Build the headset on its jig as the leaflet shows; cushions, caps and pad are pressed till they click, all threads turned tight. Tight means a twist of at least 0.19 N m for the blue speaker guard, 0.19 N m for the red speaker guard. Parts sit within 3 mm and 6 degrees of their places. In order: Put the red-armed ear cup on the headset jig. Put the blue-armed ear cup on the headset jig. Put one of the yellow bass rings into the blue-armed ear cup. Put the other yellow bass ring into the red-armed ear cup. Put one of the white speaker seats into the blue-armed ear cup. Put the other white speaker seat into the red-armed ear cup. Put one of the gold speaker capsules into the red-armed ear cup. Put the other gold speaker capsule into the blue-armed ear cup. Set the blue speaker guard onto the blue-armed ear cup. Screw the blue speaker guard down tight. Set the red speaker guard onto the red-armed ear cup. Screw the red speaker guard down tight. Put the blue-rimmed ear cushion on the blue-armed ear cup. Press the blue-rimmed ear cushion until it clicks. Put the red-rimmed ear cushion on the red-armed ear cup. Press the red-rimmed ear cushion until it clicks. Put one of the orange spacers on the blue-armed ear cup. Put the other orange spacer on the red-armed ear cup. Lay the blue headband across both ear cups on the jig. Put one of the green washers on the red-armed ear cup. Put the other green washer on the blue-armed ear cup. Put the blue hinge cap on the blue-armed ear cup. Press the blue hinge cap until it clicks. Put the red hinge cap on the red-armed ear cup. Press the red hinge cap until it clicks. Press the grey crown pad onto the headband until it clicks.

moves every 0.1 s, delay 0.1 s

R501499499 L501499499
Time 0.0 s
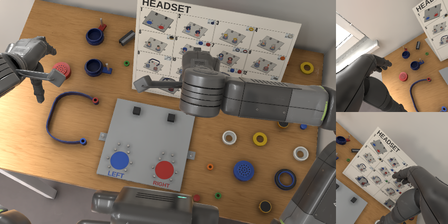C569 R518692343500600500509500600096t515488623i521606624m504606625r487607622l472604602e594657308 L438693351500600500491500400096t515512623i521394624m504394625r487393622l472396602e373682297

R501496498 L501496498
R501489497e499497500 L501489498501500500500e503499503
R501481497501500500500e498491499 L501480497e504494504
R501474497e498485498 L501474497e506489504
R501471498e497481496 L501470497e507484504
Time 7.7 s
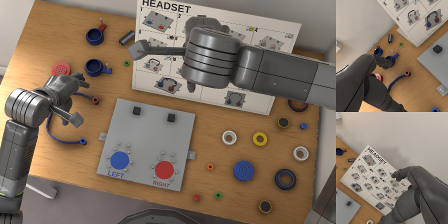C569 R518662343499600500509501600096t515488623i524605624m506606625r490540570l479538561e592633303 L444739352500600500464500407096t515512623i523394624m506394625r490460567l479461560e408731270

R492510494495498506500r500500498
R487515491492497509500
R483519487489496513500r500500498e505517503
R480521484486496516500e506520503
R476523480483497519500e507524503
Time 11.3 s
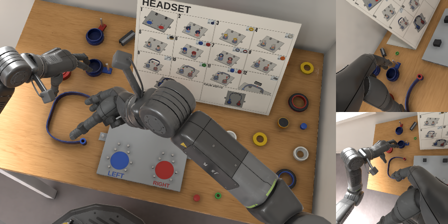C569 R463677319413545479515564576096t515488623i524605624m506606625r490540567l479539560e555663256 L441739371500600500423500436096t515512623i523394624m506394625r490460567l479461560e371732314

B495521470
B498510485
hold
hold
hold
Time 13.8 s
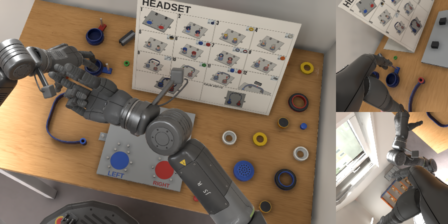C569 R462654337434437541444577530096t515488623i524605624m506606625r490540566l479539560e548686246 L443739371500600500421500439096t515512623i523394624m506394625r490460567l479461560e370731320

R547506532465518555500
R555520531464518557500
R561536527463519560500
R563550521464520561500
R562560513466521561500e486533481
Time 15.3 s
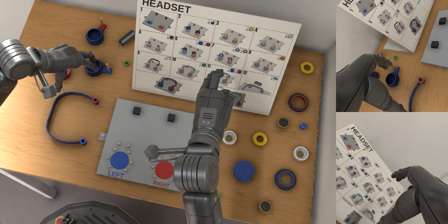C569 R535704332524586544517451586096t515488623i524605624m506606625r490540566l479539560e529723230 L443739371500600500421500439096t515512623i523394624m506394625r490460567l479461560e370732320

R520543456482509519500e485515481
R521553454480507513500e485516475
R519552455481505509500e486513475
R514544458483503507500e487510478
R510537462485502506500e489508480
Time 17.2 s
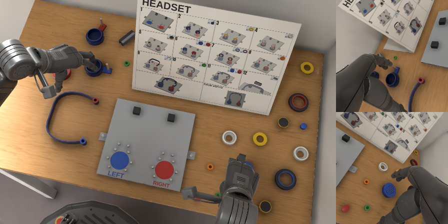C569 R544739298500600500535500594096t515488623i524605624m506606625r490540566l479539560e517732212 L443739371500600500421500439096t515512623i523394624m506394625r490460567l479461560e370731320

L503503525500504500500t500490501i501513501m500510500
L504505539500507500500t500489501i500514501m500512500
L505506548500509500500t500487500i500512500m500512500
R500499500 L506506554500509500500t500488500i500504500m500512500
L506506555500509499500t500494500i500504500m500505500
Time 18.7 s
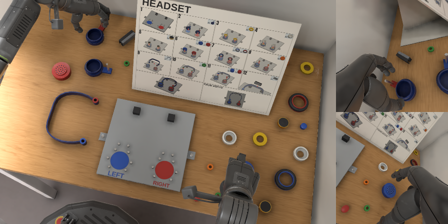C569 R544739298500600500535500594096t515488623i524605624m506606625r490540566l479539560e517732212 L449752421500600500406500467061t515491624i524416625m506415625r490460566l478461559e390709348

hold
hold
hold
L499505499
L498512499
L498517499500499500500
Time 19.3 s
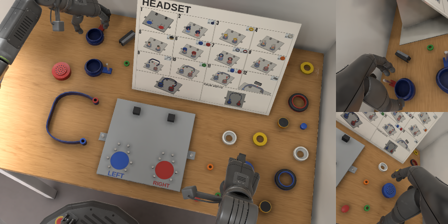C569 R544739298500600500535500594096t515488623i524605624m506606625r490540566l479539560e517732212 L449755421500600500406500467061t515491624i524416625m506415625r490460566l478461559e391710347

L499516500
L500514499
L500511499
L500508499
L500505499
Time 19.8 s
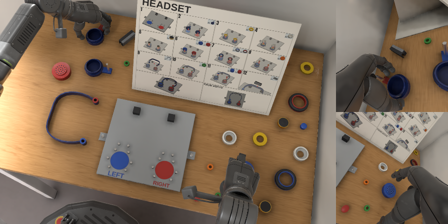C569 R544739298500600500535500594096t515488623i524605624m506606625r490540566l479539560e517732212 L449762421500600500406500466061t515491624i524416625m506415625r490460566l478461559e392711346

hold
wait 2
Lt500495500i500503500m500503500
Lt500493500i500505500m500505500
hold
Lt500495500i500505500m500505500
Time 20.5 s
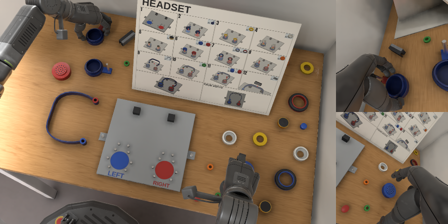C569 R544739298500600500535500594096t515488623i524605624m506606625r490540566l479539560e517732212 L449762421500600500406500466053t515486624i524419625m506419625r490460566l478461559e392711346

Lt500496500i500505500m500505500
Lt500501500i500501500m500501500
Lt500496500i500501500m500501500r500500499
Lt500494500i500502500m500501500r500500497l501500498
Lt500492499i500504499m500503499
Lm500504499r500500497l501500497
L500497499t500492499i500505500m500504500r500500497
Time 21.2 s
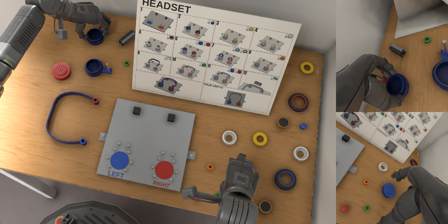C569 R544739298500600500535500594096t515488623i524605624m506606625r490540566l479539560e517732212 L449762421500600500406500466045t515482624i524423625m506422625r490460564l479461557e392711346

L500487499t500492499m500505500l500500498
L499476498t500490499i499505500m500506499r500499497l500499498
L498464492500500499500t501489498i499506499m500507498l500499498
L496459481t501487498i499507499m500508498r500499498l500499498
L493468466t501486498r500499498l500499498
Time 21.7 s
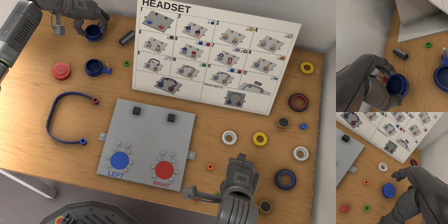C569 R544739298500600500535500594096t515488623i524605624m506606625r490540566l479539560e517732212 L449752419500600500406500466043t515482624i524425625m506423625r490459560l479460554e387712346

L492483453t501485498i499507499m500509498r500499498l500499498
L498494445499499500500e476528471
L506498445499497500500r500499498l500499498e485526471
L518499448499496500500
L526499450500496500500
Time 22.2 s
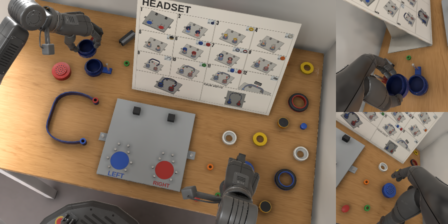C569 R544739298500600500535500594096t515488623i524605624m506606625r490540566l479539560e517732212 L449745392501600500407501463043t515482624i524425625m506423626r490458557l478458551e377724333

L531499452500497500500t502485497r499499499
L532500453499497500500
L533499454499496500500
L532499454499496500500
L532499454500496500500e524513478
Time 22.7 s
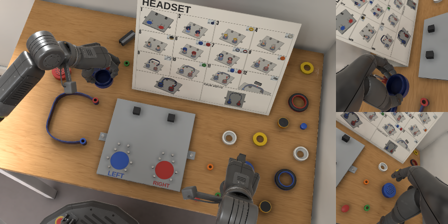C569 R544739298500600500535500594096t515488623i524605624m506606625r490540566l479539560e517732212 L463745371500600500410500457043t515482624i524425625m506423626r489457556l478458551e384731323

L532499454500496500500
L532499454500496500500
L532499455500496500500e517503493
L533499454500497500500e512496506
L532499455500497500500e512492514
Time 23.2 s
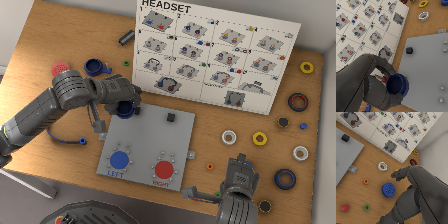C569 R544739297500600500535500594096t515488623i524605624m506606625r490540566l479539560e517732212 L482745345500600500413500450043t516482624i524425625m506423626r489457556l478458551e394734317

L531499455499496500500e517490514
L531499455499496500500e523490512
L531499456500496499500e529495499
L530500457500496499500e532500486
L526503461499497500500
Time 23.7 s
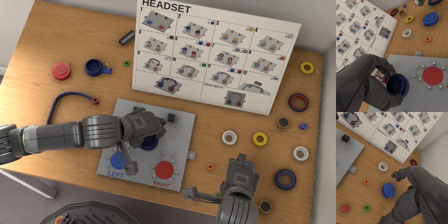C569 R544739297500600500535500594096t515488623i524605624m506606625r490540566l479539560e517732212 L496745324500600500416501445043t516482624i524425625m506423626r489457556l478458551e406731318

L521506468499498500500
L514513479500498500500
L507517489
L502517496
L500512499
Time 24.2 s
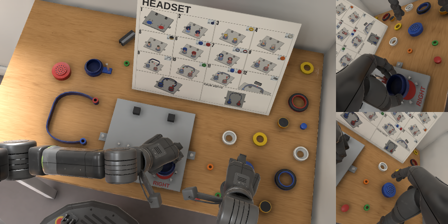C569 R544739297500600500535500594096t515488623i524605624m506606625r490540566l479539560e517732212 L504751312500600500418500442043t516482624i524425625m506423626r489457556l478458551e412733311

L499507500
L499502500
hold
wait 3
L499499502t500486497i500507499
hold
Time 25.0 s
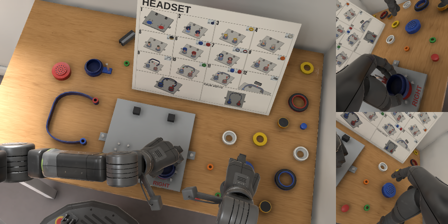C569 R544739297500600500535500594096t515488623i524605624m506606625r490540566l479539560e517732212 L505754312500600500418500442043t515482624i524425625m506423626r489457556l478458551e411733311

hold
hold
L498500500501499500500
L497502499502499499500
L497504499502499499500
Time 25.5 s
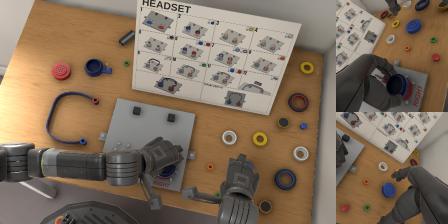C569 R544739297500600500535500594096t515488623i524605624m506606625r490540566l479539560e517732212 L504754312501600501419501442043t515482624i524425625m506423626r489457556l478458551e411734310

L498505500501498499500
L499505500
L500504500500499500500t502485498m500510497
L500504500500499500500
L500504500
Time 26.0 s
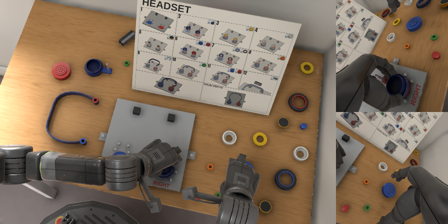C569 R544739297500600500535500594096t515488623i524605624m506606625r490540566l479539560e517732212 L504757312501600502420502440043t515482624i524425625m506423626r489457556l478458551e410734309

L499505500
L499505500
L499504500
L499502500
L499501501
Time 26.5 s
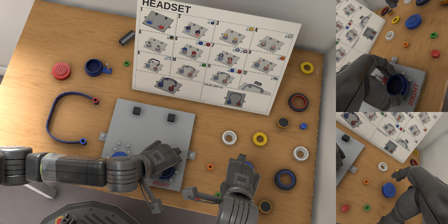C569 R544739297500600500535500594096t515488623i524605624m506606625r490540566l479539560e517732212 L504760312501600502420502439043t515482624i524425625m506423625r489457556l478458551e409735309

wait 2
Lt501493499i499503500m500505499
R499499501 Lt499500500i499500500m499500500
Lt500501500i500499500m500499500
Lt500502500i500498500m500498500
Lt500502500i500498500m500497500
Lt500503500i500497500m500497500
Lt500508500i500491500m500493500r500501502l501502502
Lt500509500i500493500m500495500r500502506l500501503
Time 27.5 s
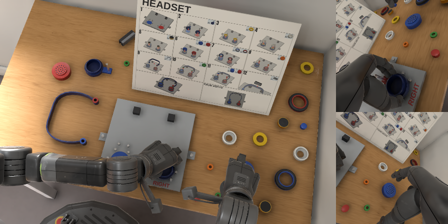C569 R544739297500600500535500594096t515488623i524605624m506606625r490540566l479539560e517732212 L504760312501600502420502439050t515486624i524421626m506420626r489457556l478458551e409735309

Lt500506500r500501505l501502506
Lt500501500r500501503l500501504
L499493500r500500502
L499481500t500498500i500501500r500500502l500500502
L496470505500503500500
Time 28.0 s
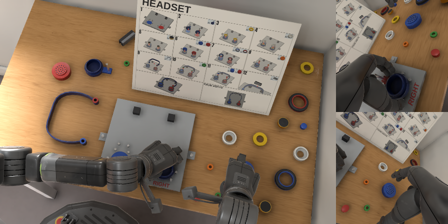C569 R544739298500600500535500594096t515488623i524605624m506606625r490540566l479539560e517732212 L504757312501600502420502439061t515491624i524415626m506415626r490459563l478460557e410734309

L490464515499507500500r500500502e500491522
L481469529499514501500r500500502l501500501
L473482539499521501500l501500501
L468493545500525500500
L467498547499526500500r500501501l500501501
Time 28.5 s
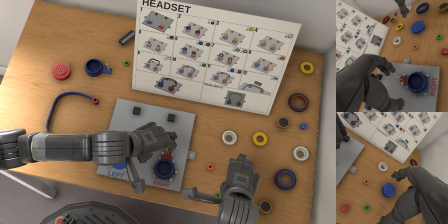C569 R544739298500600500535500594096t515488623i524605624m506606625r490540566l479539560e517732212 L494745326501600501407501463060t515491624i524416626m506415626r490459565l479460559e400729325

L467499548499527500500
L468499548499527500500
L468499546499527500500
L467499546500527501500
L468499546500527500500
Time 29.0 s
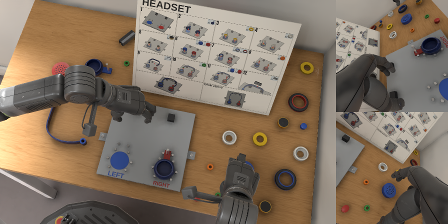C569 R544739298500600500535500594096t515488623i524605624m506606625r490540566l479539560e517732212 L478745351500600500400500510060t515491624i524416626m506415626r490460566l478461560e381717341

L468499546499527500500
L468499547499527500500
L468499546500527500500
L468499545500527500500
L469499544500526500500
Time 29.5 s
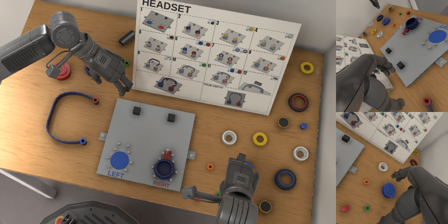C569 R544739298500600500535500594096t515488623i524605624m506606625r490540566l479539560e517732212 L462745375500600499416500554060t515491624i524416626m506415626r490460566l478461560e380706350

L472500541501525500500
L475502536501522500500
L480506528501517501500
L486512519500513501500
L492515510501508500500
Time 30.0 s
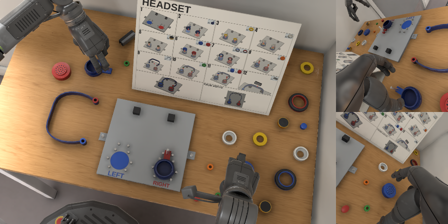C569 R544739298500600500535500594096t515488623i524605624m506606625r490540566l479539560e517732212 L451747391500600500437501578060t515491624i524416626m506415626r490460566l478461560e391697355

L496514504501504500500
L498508500
L499503499
hold
hold
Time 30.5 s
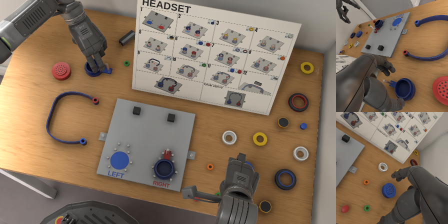C569 R544739298500600500535500594096t515488623i524605624m506606625r490540566l479539560e517732212 L449752393500600500442500581060t515491624i524416626m506415626r490460566l478461560e393697355

hold
hold
L501498499
L501498498
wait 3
L499506500500499500500
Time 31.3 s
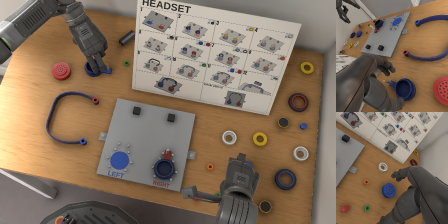C569 R544739298500600500535500594096t515488623i524605624m506606625r490540566l479539560e517732212 L450752393500600500442500581060t515491624i524416626m506415626r490460566l478461560e393697355

L499512500500498500500
L499516500
L499516499500499500500
L500514499
L500511499
